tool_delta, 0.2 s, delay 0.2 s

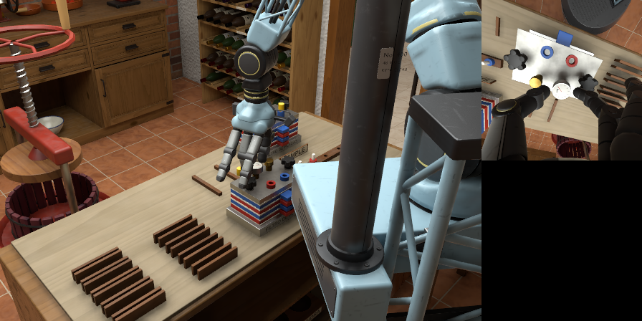R 33 635 1068, 0 100 0, -51 0 -86, 43, tips 0 -34 176, 30 116 164, 0 32 178, -30 120 161. Base. Camera 810, 0 51 86, 100 1 0

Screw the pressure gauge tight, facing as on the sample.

R500499500500500461501t500500500i500509493m500500500r500504496
